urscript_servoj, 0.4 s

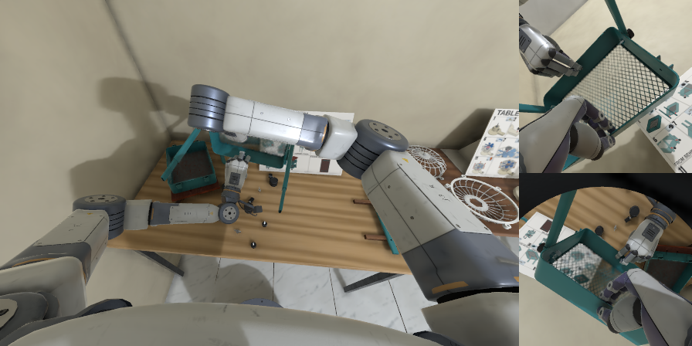R joints 85 -2 -77 92 34 -107 -88, 594 77 398, 98 -20 -7, -5 7 -100, 0, tips 16 41 123, 24 53 125, 7 52 125, -10 43 56, -22 41 51. L joints 51 36 -97 98 -70 -77 114, 607 100 207, 97 -5 -23, -22 15 -96, 0, tips 15 -37 124, 25 -50 126, 4 -50 123, -10 -41 58, -21 -40 53. Torso joints 693. Base. Head 5 49. Camera 129 7 681, 65 5 -76, 8 -100 0
servoj([1.4804, -0.0412, -1.3502, 1.6021, 0.5965, -1.8685, -1.5342]) # right
rq_move(255) # right
set_thumb([0.016, 0.041, 0.123]) # right
set_index([0.024, 0.053, 0.125]) # right
set_middle([0.007, 0.052, 0.125]) # right
set_ring([-0.010, 0.043, 0.056]) # right
set_little([-0.022, 0.041, 0.051]) # right
servoj([0.8881, 0.6312, -1.6941, 1.7099, -1.2284, -1.3508, 1.9870]) # left
rq_move(255) # left
set_thumb([0.015, -0.037, 0.124]) # left
set_index([0.025, -0.050, 0.126]) # left
set_middle([0.004, -0.050, 0.123]) # left
set_ring([-0.010, -0.041, 0.058]) # left
set_little([-0.021, -0.040, 0.053]) # left
set_torso([0.693])
set_base([0.000, 0.000, 0.0000])
set_head([0.0817, 0.8584])

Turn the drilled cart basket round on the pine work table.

servoj([1.4579, 0.1761, -1.3265, 1.8496, 0.6155, -1.7089, -1.3574]) # right
set_thumb([0.015, 0.064, 0.112]) # right
set_index([0.019, 0.034, 0.115]) # right
set_middle([0.004, 0.033, 0.112]) # right
set_ring([-0.010, 0.042, 0.056]) # right
set_little([-0.021, 0.041, 0.051]) # right
servoj([0.9504, 0.6803, -1.7373, 1.7577, -1.2275, -1.2948, 1.7584]) # left
set_thumb([0.020, -0.074, 0.105]) # left
set_index([0.019, -0.033, 0.117]) # left
set_middle([0.005, -0.039, 0.117]) # left
set_ring([-0.010, -0.042, 0.056]) # left
set_little([-0.021, -0.040, 0.052]) # left
set_head([0.0829, 0.8592])
